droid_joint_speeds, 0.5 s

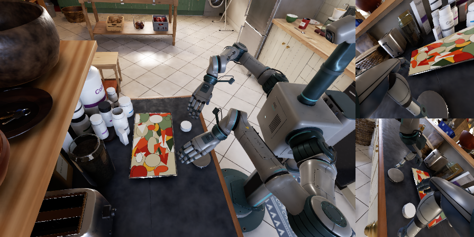R joints 105 57 94 121 -57 -75 27, 447 -47 139, 1 0 -100, 50 87 0, 93, tips 15 -16 119, 21 109 115, 4 111 120, -13 111 116, -29 107 94. L joints 120 60 72 134 -80 -108 141, 475 154 91, 12 -9 -99, -86 -51 -6, 93, tips 15 30 110, 21 -124 105, 4 -125 109, -13 -125 106, -30 -119 83. Torso joints 738. Camera 562 558 717, 0 -68 -73, -100 -6 6

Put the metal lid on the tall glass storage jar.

[-0.05, -0.40, -0.07, -0.12, -0.20, 0.16, 0.06, 0.00, 0.000, 0.000, 0.000, 0.000, 0.000, 0.000, 0.000, 0.000, 0.000, 0.000, 0.000, 0.000, 0.000, 0.000, 0.000, -0.11, 0.25, -0.01, -0.23, -0.79, 0.47, 0.41, 0.00, 0.000, 0.000, 0.000, 0.000, 0.000, 0.000, 0.000, 0.000, 0.000, 0.000, 0.000, 0.000, 0.000, 0.000, 0.000, 0.000]
